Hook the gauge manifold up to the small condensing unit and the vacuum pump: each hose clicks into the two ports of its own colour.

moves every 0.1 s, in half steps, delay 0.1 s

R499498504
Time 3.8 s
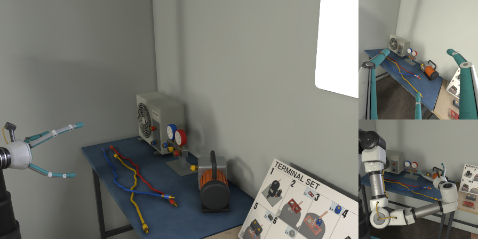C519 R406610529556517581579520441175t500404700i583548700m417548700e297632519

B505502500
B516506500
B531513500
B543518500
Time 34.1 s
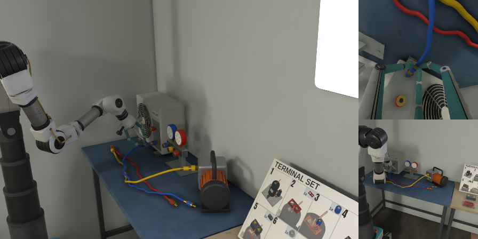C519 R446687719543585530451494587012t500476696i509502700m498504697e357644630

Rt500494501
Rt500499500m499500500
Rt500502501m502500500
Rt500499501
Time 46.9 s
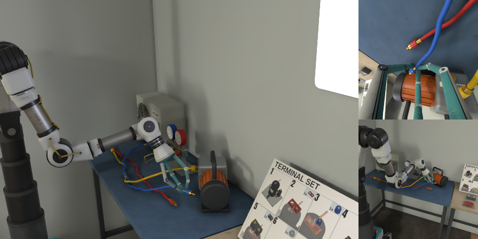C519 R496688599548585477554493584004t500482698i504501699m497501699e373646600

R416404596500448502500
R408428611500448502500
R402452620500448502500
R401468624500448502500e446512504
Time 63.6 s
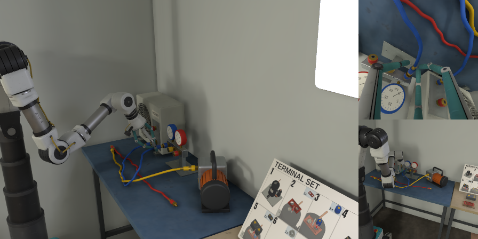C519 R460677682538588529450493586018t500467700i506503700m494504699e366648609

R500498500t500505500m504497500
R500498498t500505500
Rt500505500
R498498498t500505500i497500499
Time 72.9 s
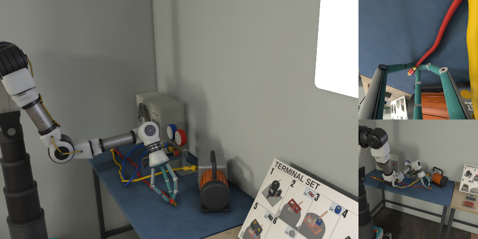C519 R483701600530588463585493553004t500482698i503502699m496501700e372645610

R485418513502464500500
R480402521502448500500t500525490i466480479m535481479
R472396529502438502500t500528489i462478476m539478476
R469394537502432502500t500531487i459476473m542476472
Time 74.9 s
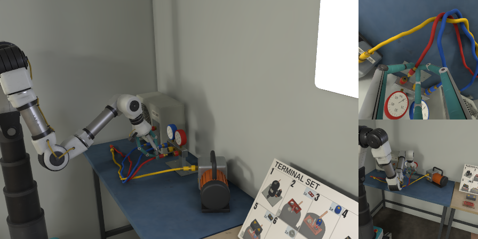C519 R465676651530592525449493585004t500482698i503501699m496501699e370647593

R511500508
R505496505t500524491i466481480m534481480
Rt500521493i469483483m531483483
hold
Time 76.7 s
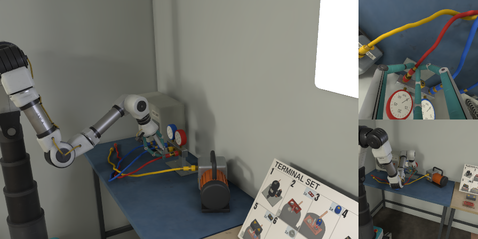C519 R472677654530592525449493586004t500482698i503502699m496501700e376645595

R511494514500508502500t500527490i464479478m537479478
R515492515500508500500t500530488i460477474m540477474
R517490516t500531487i458476472m541476473
R519492516m540477473
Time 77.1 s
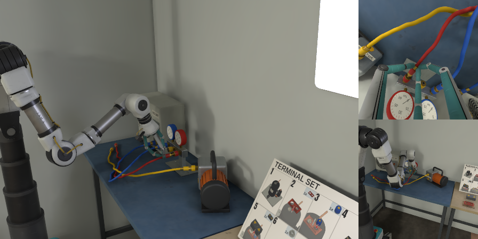C519 R472677654529593523453493588003t500483698i505502700m499501699e377645597

R523492517e515492517
R523492519
R525490519i454476471
R528488522m536476475
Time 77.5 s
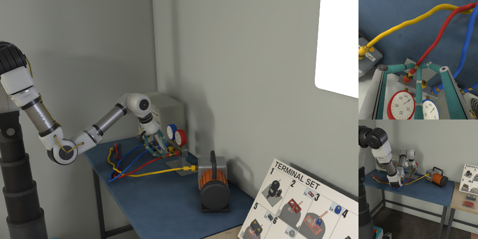C519 R473677655529593522454493589005t500483697i508501701m502502698e378644600

R500500502500500500500
hold
hold
hold
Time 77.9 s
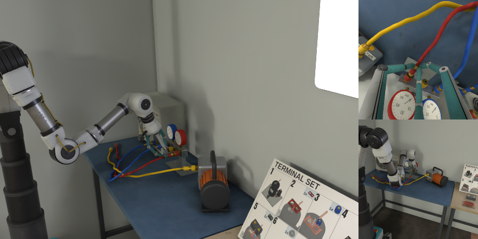C519 R475678656529593522455493589005t500483697i507501701m502502698e379644600

hold
hold
R490498498
R488498498
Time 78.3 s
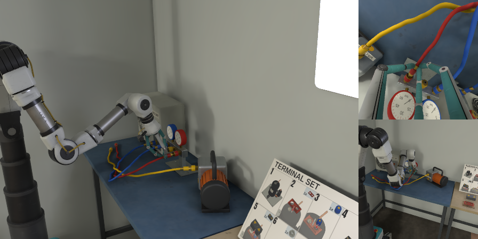C519 R474678655529593522455493589005t500483697i507501701m502502698e378644600

R488498498
hold
Rt500527490i457478474m532478478
Rt500520494i464483481m524482485
hold
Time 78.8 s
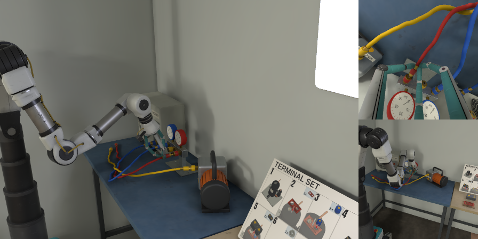C519 R473678655529593522455493589006t500484697i508501701m502503698e377644599

Rt500524492i460481477m528480482
Rt500521493i464483480m525482485
hold
R494496499
R489496496
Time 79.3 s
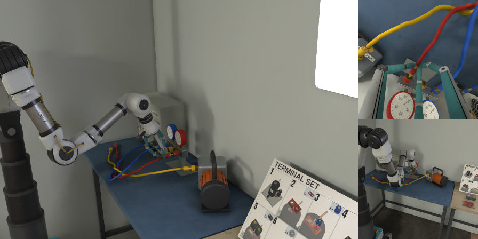C519 R473678655529593522455493589006t500483697i508501701m502502698e377644599

R485494493497502504500
R485492493497504507500
R489490496494504511500
R492490498494504511500
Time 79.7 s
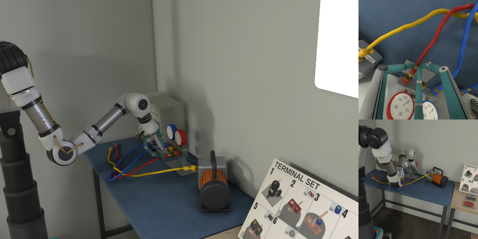C519 R471677654528594521455493589006t500483697i508501701m502502698e377645599

hold
hold
R496496499500502502500
hold
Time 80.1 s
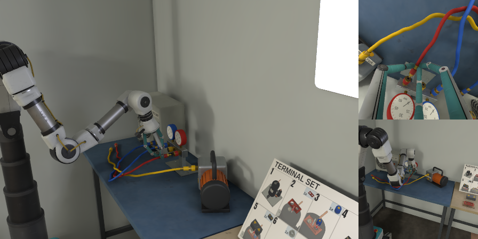C519 R470677653523595518457493590006t500483697i508501701m502502698e379644601

hold
hold
R500494502
R504492501
R507494503
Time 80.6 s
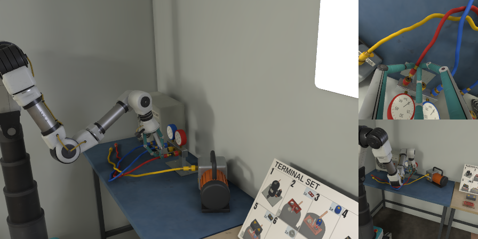C519 R470676653523596518458493590006t500483697i508501701m502502698e379643601

R509498504
R509500506
R509502508
R508502510
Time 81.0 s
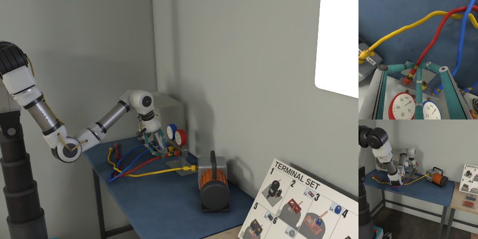C519 R472676654523596518458493590006t500483697i508501701m502502698e381643602

R508502510500502498500
R508498510500504498500
R508494510
R510494510500504498500
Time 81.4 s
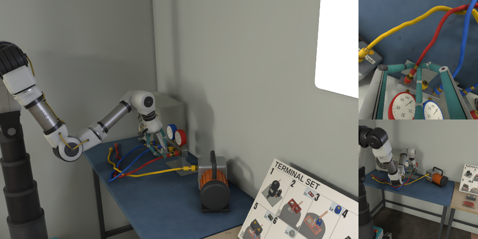C519 R474677655524595518459493591006t500483697i508501701m503502698e382642603

R514494513t500524491i460481477m528480482
R516494513t500528490i456479474m531478479
R514494513t500531488i453477470m535476476
R516492513
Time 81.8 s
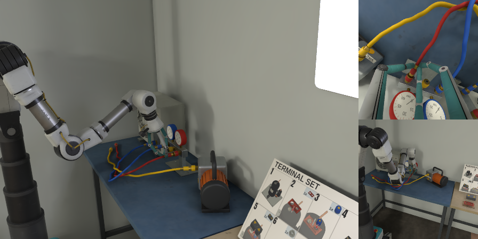C519 R475677656524595518460493592007t500483697i508500701m504502697e383642604

R517492516
R521492518m533477476
R523492521
R521494518
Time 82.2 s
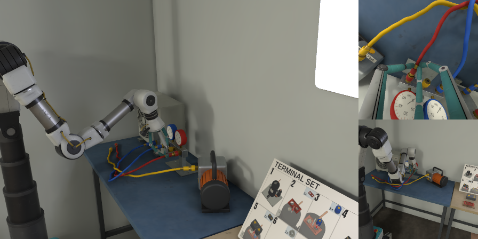C519 R477676657524596517461493592008t500482697i509499701m504501697e385641605

R523490521
R526490521
R500500502500500500500
hold
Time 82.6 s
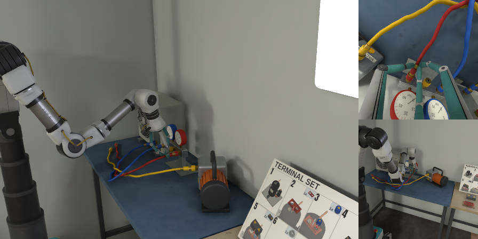C519 R477677657523596516462493592009t500482697i510499701m505501697e386640606

hold
hold
R501498504
hold
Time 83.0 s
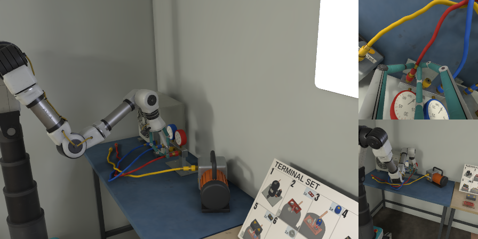C519 R477677657523596516463494593008t500483697i509499701m505501697e385640605

Rt500487500i500506498m486504502
Rm486504503
Rt500487500i500506498
Rt500485501m487502504
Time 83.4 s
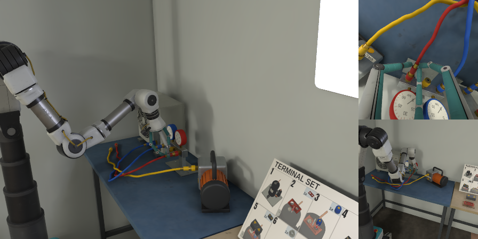C519 R477677658523596517462493592017t500472697i508504699m495505698e385640605

Rt500493500m489502502
Rt500499500m490501501
Rt500504500m495499500
Rm504499499
